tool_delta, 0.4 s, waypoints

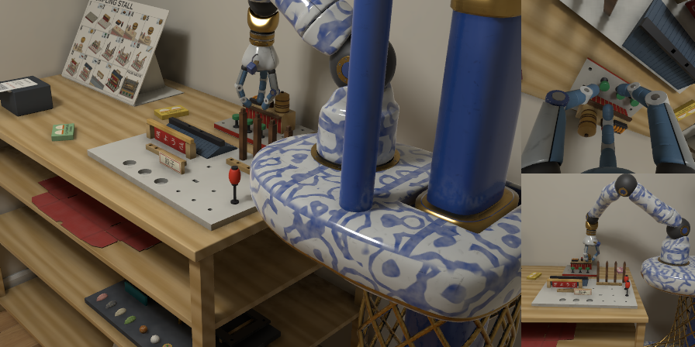R 0 524 1522, -5 100 5, -73 -7 68, 31, tips 0 -24 147, 21 12 147, -21 12 147. Base. Camera 647, 1 43 90, 100 -1 0

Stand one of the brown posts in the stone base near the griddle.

R525491472488494555501t500500500i500500500m500500500
